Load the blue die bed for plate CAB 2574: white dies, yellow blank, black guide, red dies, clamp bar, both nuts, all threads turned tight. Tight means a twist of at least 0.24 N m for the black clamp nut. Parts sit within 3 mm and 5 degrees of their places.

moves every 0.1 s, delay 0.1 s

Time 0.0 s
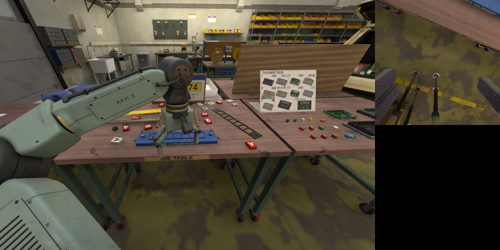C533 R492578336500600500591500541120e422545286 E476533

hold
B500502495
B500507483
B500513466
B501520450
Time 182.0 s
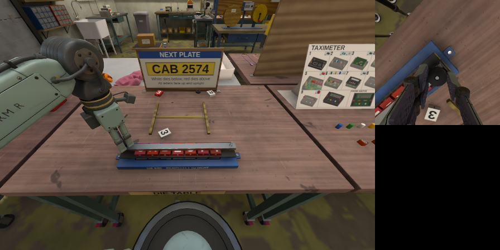C545 R447583316500600500425500566030e417545233 E500545

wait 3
R500500500500524500500e500500499
R501500499500549500500e495511504
R501500499500562500500e494513505
R501500500500562500500e495511505
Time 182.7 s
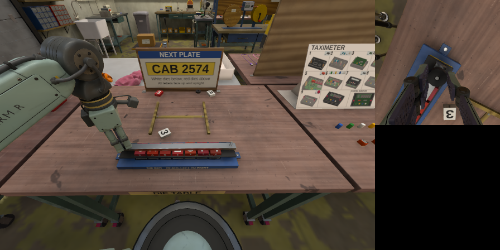C545 R447583316500600500460500591030e417546234 E500545

R501500500500562500500e498504502
R500500500500562500500e500500500
R500500500500562500500e501498499
R500500500499564500500e501497499
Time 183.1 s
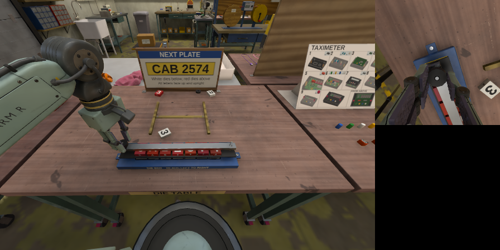C545 R447583315500600500544500590030e416549235 E500545

R500500500499563500500e499501501
R500500500500563500500e499502501
R500500500500563500504e500500498
R500500500500562500500e501498498
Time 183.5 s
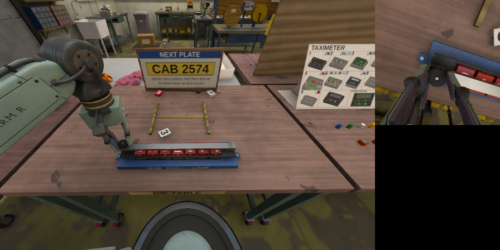C545 R447584315500600500598500522030e416549235 E500545

R500500500500562500500e501498499
R500500500500562500500e499503501
R500500501500562500500e500501502
R500500501500562500500e501498499
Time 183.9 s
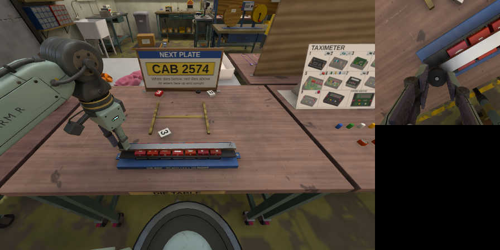C545 R447583315500600500580500440030e416549235 E500545

R500500501500563500500e501498499
R500500501500564500500e500500500
R500500501500563499500e499502502
R500500501500562499500e500500501
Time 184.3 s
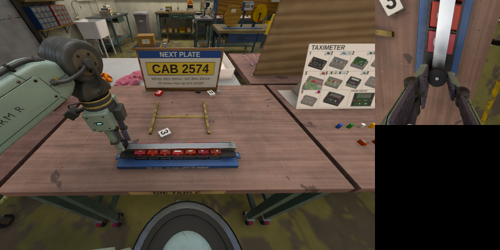C545 R446583315499600500504500400030e416549234 E500545

R500500501500563500500e501498499
R501500501500564500500e500500501
R501500501500562500500e498504502
R501500501500562500500e499502502
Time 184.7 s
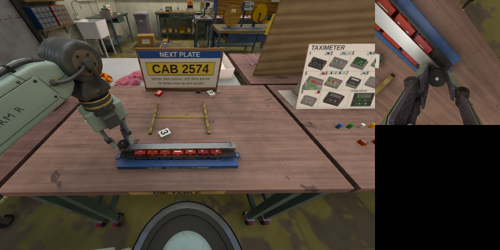C545 R446584315500600500425500433030e416549234 E500545

R501500501500563500500e496509506
R501500501500559500510e492519512
R501500501500538500509
R501500501500517500500
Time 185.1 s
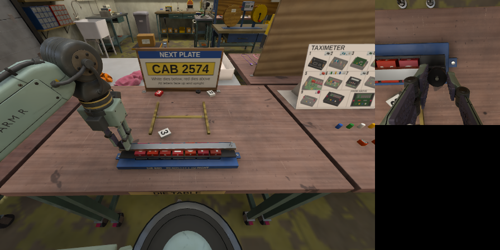C545 R447584316500600501401500510031e414553237 E500545

hold
R500500500500496500500
R500500500500475500500e506485492
R499500499500452500500e511474485
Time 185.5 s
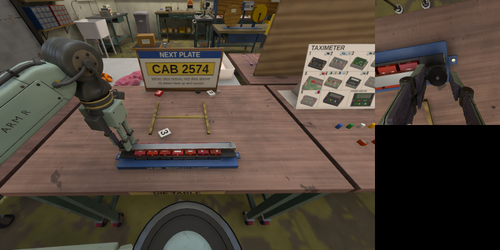C545 R447584316500600500401500512039e413555238 E500545

R499500499500440500500e515467482
R499500499500438500500e510479489
R500500499500437500500e504492495
R500500499500436500500e501499498
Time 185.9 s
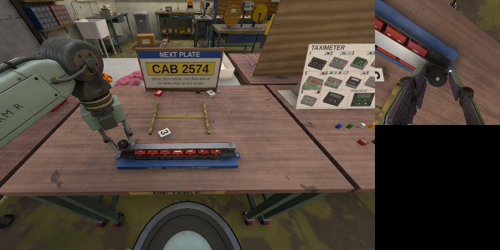C545 R446584315500600500424500435039e418545233 E500545

R500500500500438500500e500500499
R500500500500438500500e500499499
R500500500500437500500e499501500
R500500499500438500500e500500499
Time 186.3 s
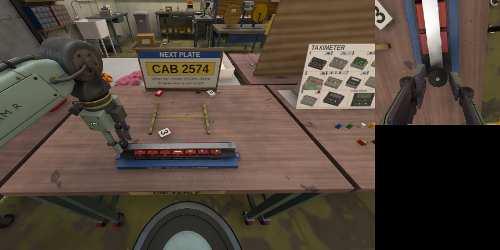C545 R446584315500600500501500400039e418544232 E500545

R501500499500437500500e501499499
R501500500500437501500e501498500
R501500500500436501500e500500501
R501500500500437500500e498503501
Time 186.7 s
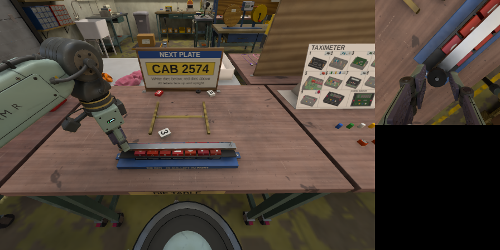C545 R447584315500600500578500437039e418544232 E500545

R501500500501437500500e500501500
R500500500500438500500e500500500
R500500500500438500500e500500500
R501500501500439500500e498502501
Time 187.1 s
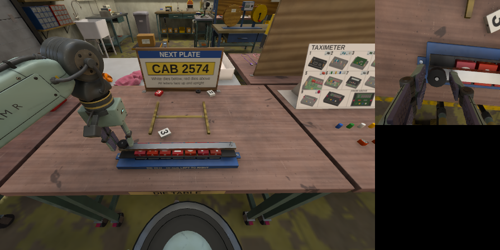C545 R447584315500600500598500520039e418544232 E500545

R501500501500437500500e499501501
R500500501500437500500e501498500
R499500500500436500500e501499499
R500500500500437500500e500501500
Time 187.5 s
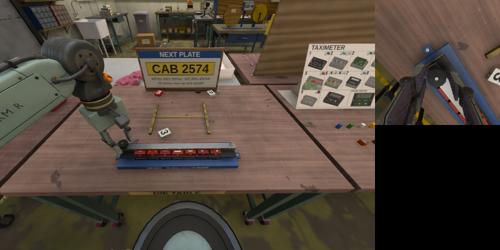C545 R447584315500600500547500588039e418544233 E500545

R500500501501437500500e498504501
R500500501501439500500e500500500
R500500500500438500500e500499500
R499500500500441500485e501498500
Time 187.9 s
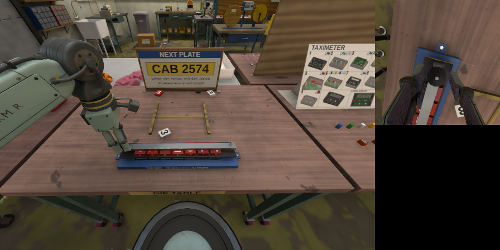C545 R447584316500600500462500592039e418545233 E500545

R499500501500461500500e500500501
hold
hold
R500500500500500500500
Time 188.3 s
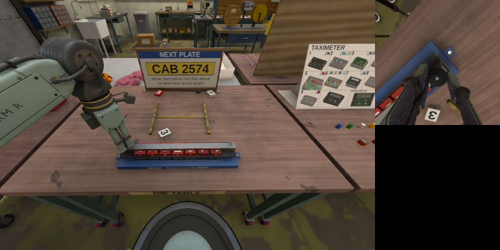C545 R447584316500600500425500566030e418544233 E500545

hold
R500500500500500500492
hold
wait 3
R500500500500525500500e497506503
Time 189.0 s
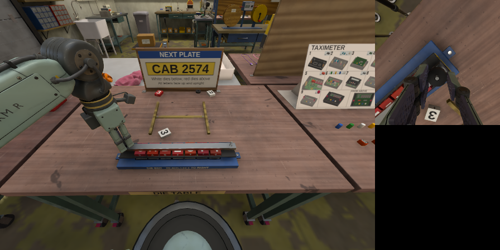C545 R447584316500600500425500566030e418544233 E500545

R501500500500549500500e494512505
R501500500500563500500e493514507
R501500500500562500500e494512506
R500500500500562500500e498505502
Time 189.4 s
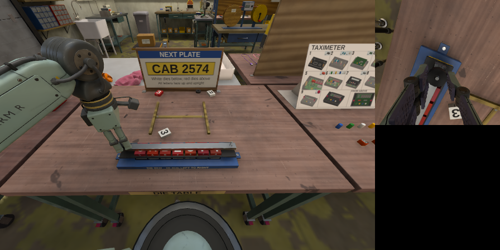C545 R447584316500600500470500595030e416548234 E500545

R500500500500562500500e501498498
R500500500500563500500e501498499
R500500500500562500500e500500500
R500500500500563500500e499502501
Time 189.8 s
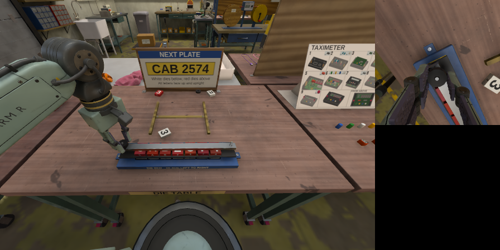C545 R447584315500600500554500584030e416549235 E500545

R500500500500563500500e500500499
R500500500500562500504e502496498
R500500500500563500500e500501500
R500500500500562500500e500501502
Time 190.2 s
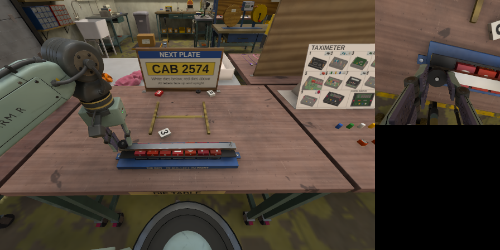C545 R447584315500600500599500512030e416549234 E500545

R500500500500563500500e500500500
R500500501500562500500e501498499
R500500501500563500500e501497499
R500500501500563500500e499502500
